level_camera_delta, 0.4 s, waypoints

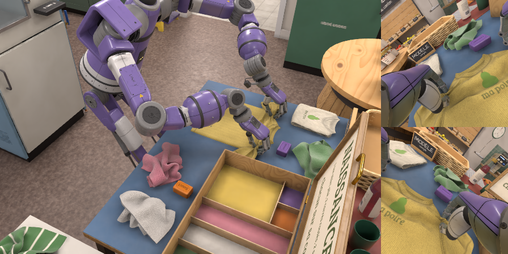R 245 886 891, 0 100 0, 89 0 -45, 7, tips 16 42 120, 20 63 124, 4 65 124, -12 66 122. L 338 886 1075, 0 100 0, -89 0 45, 7, tips 17 -41 120, 21 -62 123, 4 -65 123, -12 -65 122. Base. Camera 1699, 0 66 75, 100 0 0

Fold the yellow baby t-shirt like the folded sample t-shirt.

R500501500500500500525t498480504i501508502m500507502r500506500 L500501500500500500525t498519504i500490502m500493502r500492500
